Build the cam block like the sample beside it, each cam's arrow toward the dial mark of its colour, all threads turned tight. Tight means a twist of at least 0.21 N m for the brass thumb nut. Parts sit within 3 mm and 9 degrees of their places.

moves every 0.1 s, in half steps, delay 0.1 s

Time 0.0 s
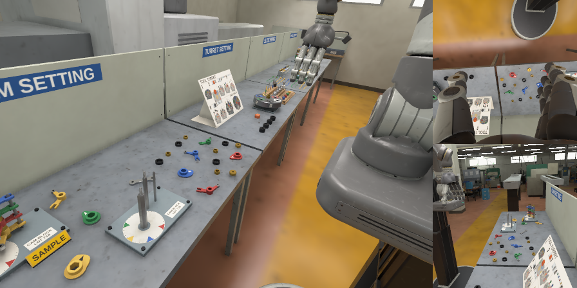C530 R592543478500600500441500419152t500408676i530590678m500590678r470590678e610443385

hold
B505500500
B518500500
B534500500
B545500500
B547500501
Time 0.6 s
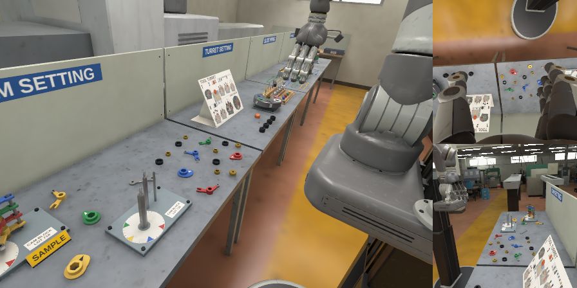C530 R584543483500600500441500419152t500408676i530590678m500590678r470590678e603443390

B540500501
B527500500
B511500500
hold
hold
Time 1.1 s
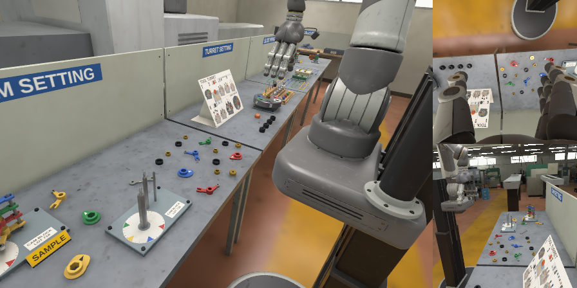C530 R571543493500600500442500419152t500408676i530590678m500590678r470590678e589443400

hold
hold
hold
hold
hold
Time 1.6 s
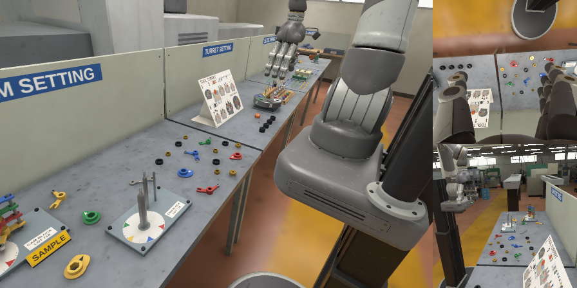C530 R571543492500600500442500419152t500408676i530590678m500590678r470590678e589443400

hold
Re498508497
R500498500e498514494
Re497520492
Re495522491
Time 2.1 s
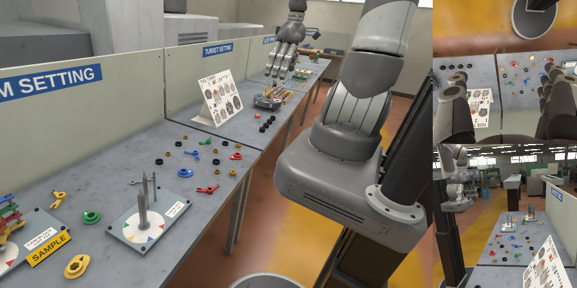C530 R571543492500600500442500419152t500408676i530590678m500590678r470590678e589444400

Re495528491
Re495532491
Re495534491
R500498500e495536491
R500498500e494538492
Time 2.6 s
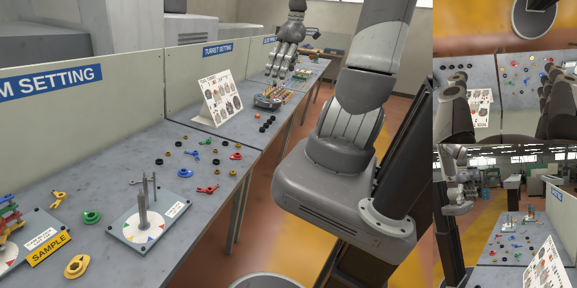C530 R571543492500600500442500419152t500408676i530590678m500590678r470590678e588452397

Re495538494
Re496538495
Re498540497
Re498540497
R500500500e498540497
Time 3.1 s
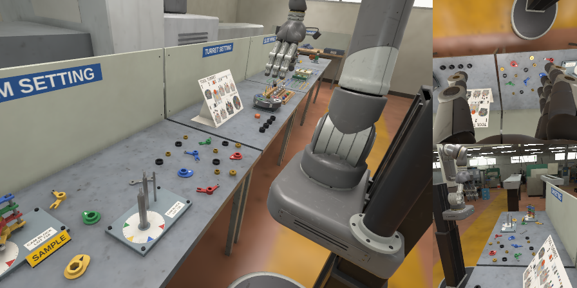C530 R571542492500600500442500419152t500408676i530590678m500590678r470590678e586463395

Re499540498
Re500534500
Re500528500
R500502500e501524502
Re501518502
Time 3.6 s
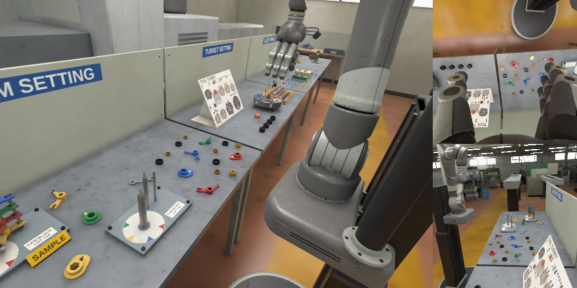C530 R571542492500600500442500419152t500408676i530590678m500590678r470590678e586472394

hold
hold
hold
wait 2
Ri500506497r500506497
Ri500517492r500517492
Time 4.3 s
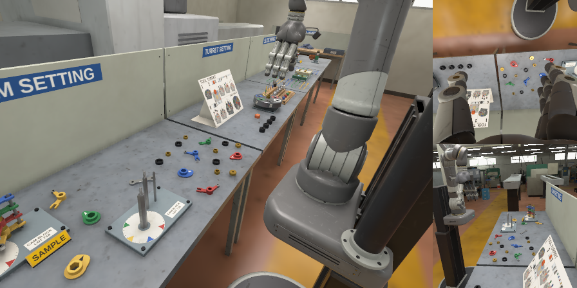C530 R571543492500600500442500419152t500408676i530590678m500590678r470590678e586475395

Ri500522488r500522488
Ri500522487r500522487
Ri500517488r500517488
Ri500514489r500514489
Ri500508493r500508493
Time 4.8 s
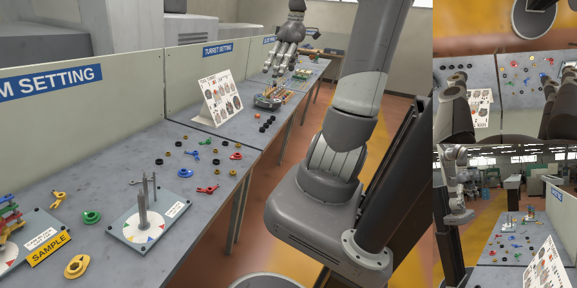C530 R571543492500600500442500419152t500407676i530618662m500590678r470618662e586475395

hold
Rt500504500m500496500
R497492500t500512500m500488500
R492490499
R478510494500502500500t500510499m500490499
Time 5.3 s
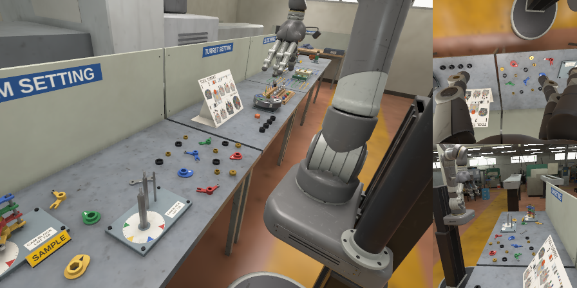C530 R571542492500600500442500419144t500415677i530624657m500582679r470624657e586475395

R465536491500504500500t500508499m500490499
R454552490500506500500t500507500m500489500
R450556488500506500500t500507500m500488500
R450558488500506500500t500507500m500487500
R449558489501506502500t500507500m500488500
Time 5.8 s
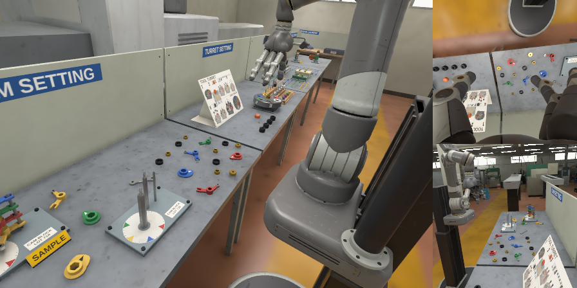C530 R560553490500600500438500422116t500426676i530624657m500565678r470624657e584475394

R449558489501506502500t500508500m500488500
R450558488500506500500t500508499m500488500
R450558488500506500500t500509500m500488500
R451560489501506502500t500509500m500488500
R451558489501506502500t500510500m500488500
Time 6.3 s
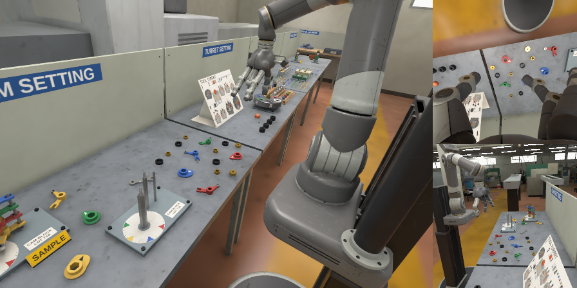C530 R546570486501600500433500426087t500437676i530625657m500547678r470624657e583475398

R450558488501506502500t500510500m500489500
R449558489500504500500t500510500m500495500e502516532
R449558489500504500500t500510500m500496500e501518534
R450558488501506502500t500512500e497514535
R450556488501506502500t500512500
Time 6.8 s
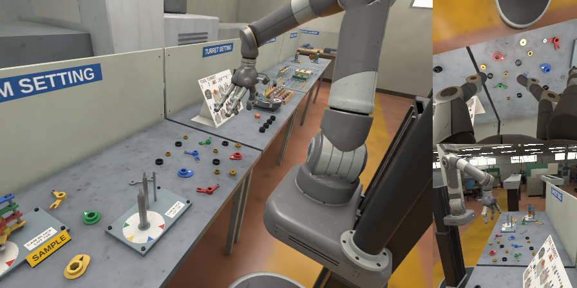C530 R532586483501600500429500430062t500451676i530625657m500536678r470625657e583479407

R450558488501506502500t500507500
R451560489501506502500t500504499i500498502m500491498r500498502
R454560490501504502500t500503500i500501500m500499500r500501500
R456560489500504500500t500504499i500500501m500495499r500500501
R461562492500504500500t500510498i500495504m500490497r500495504
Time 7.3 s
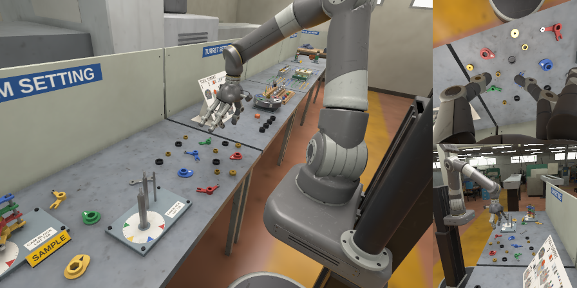C530 R519603480500600500425500434047t500460676i530625657m500531677r470625657e580484418

R467564493501504502500t500501500i500499500m500501500r500499500
R474566492t500501501i500502498m500506502r500502498
R478566494501502502500m500509502
R482568496
R488566497500502500500
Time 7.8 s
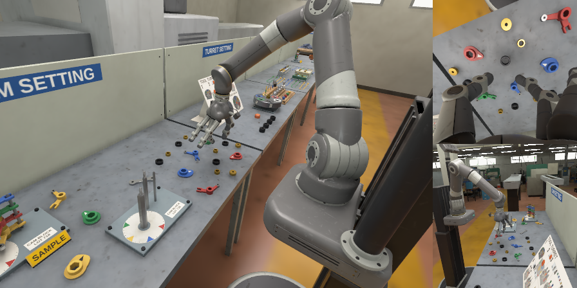C530 R511621478501600500423500436046t500464676i530625657m500533678r470625657e573491430

R493562498
R494556499501500502500
R497542500
R499526498
R502512499
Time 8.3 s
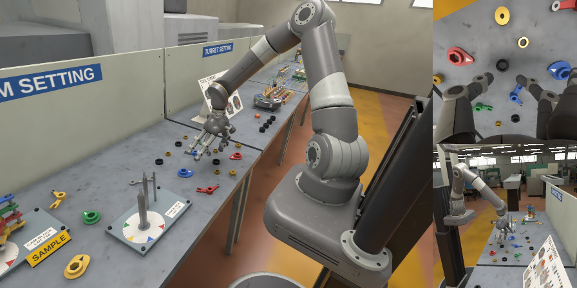C530 R509636478500600500423500437047t500464676i530625656m500534678r470625656e568498438

R502504499
hold
hold
R507514500
R513528497
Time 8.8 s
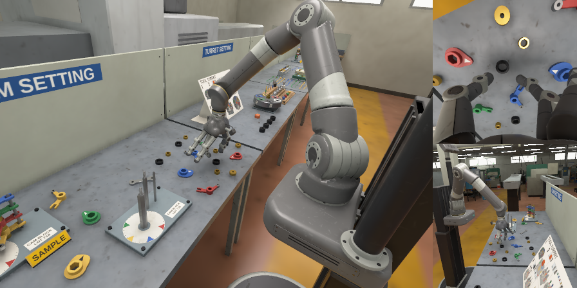C530 R509637478500600500423500437047t500464676i530625656m500534678r470625656e568499439

R513538497
R509540498t500505500m500496500
R504534499t500513500m500488500
R500524500e501516514
R500512500t500502500m500499500e503510510
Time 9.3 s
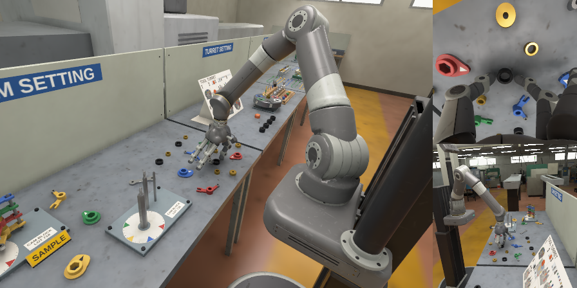C530 R512647477500600500423500437034t500470676i530625656m500528678r470625656e566503443

Rt500503498i500497503m500496498r500497503e502502503
Rt500505498i500493506m500490497r500493506
Rt500507498i500493506m500488497r500493506
Ri500492506r500492506
Rt500507498i500492506r500492506
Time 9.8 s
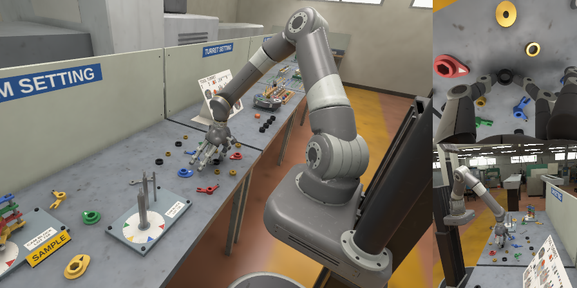C530 R512648478500600500423500437031t500472676i530619662m500526678r470619662e567504444

Ri500492506r500492506
Ri500492505r500492505
Ri500492505r500492505
Ri500492505r500492505
Ri500492505r500492505
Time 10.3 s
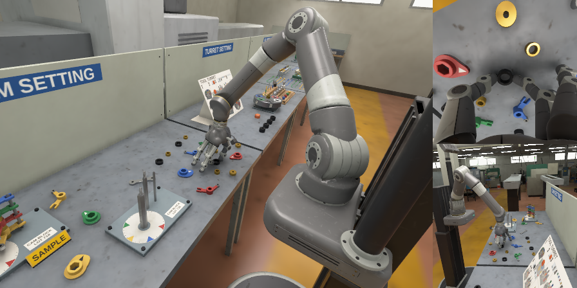C530 R512648478500600500423500437031t500472676i530607670m500526678r470607670e567504444

R500496500i500492505r500492505
R500490500
R500482500
R499472498
R495450494
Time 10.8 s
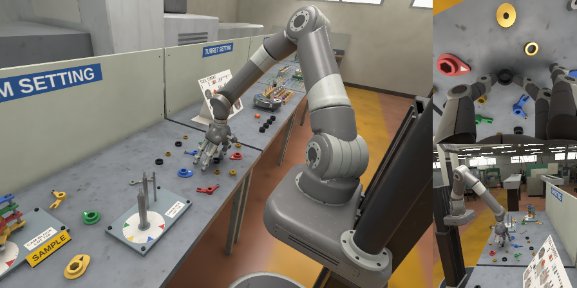C530 R512645478500600500423500437031t500472676i530598676m500526678r470598676e568503443

R492428486
R484416469498502501500
R473418452
R460432432499504498500
R451448417499504498500
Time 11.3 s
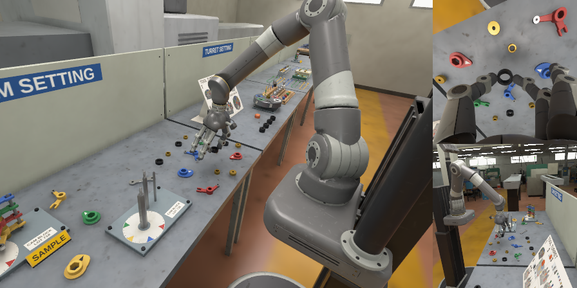C530 R507625469499600500422500438031t500472676i530598676m500526678r470598676e571492431

R447460407500504500500
R445466406500506500500
R445468406499506498500
R444468404497504500500
R445468406498504501500
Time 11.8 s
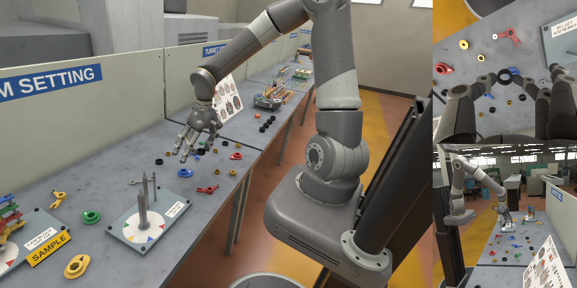C530 R492615444500600500419501442031t500472676i530598676m500526678r470598676e565484417

R447468405498504501500
R445466406500504500500e481494475
R444468407500506500500
R445468406
R446468403497504500500
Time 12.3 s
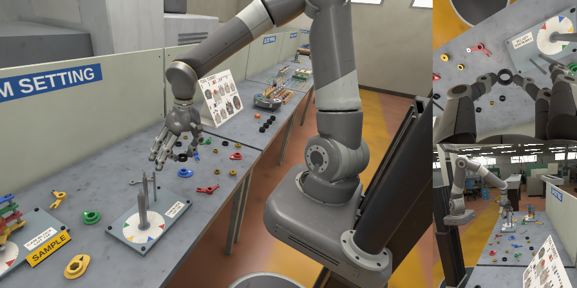C530 R477606417500600501416501446031t500472676i530598676m500526678r470598676e559481407

R445468406497506500500
R445468406498504501500
R445468406498504501500
R447472405498504501500
R450488412500504500500
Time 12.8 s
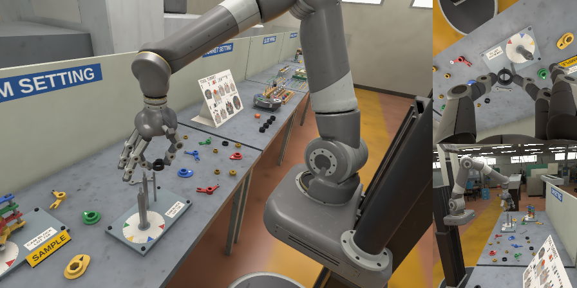C530 R462597391500600500414500449031t500472676i530598676m500526678r470598676e550482402

R457506427500504500500
R473526455
R491536482
R499524496
R501508502
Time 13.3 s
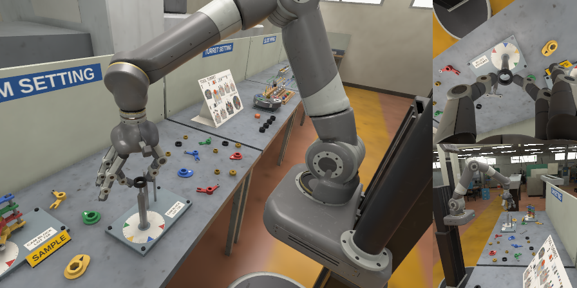C530 R454601377501600500413501451031t500472676i530598676m500526678r470598676e539487401

hold
hold
R500516503498500501500
R500532503
R500538503e482516516
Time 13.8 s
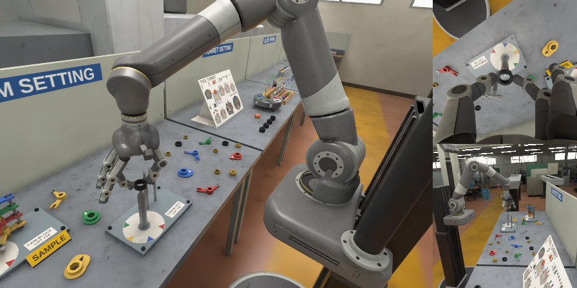C530 R454604377500600500413500451031t500472676i530598676m500526678r470598676e538487401

R498538501
R500536500
R502536499504500502500
R503542498517500509500
R504550495532500518500
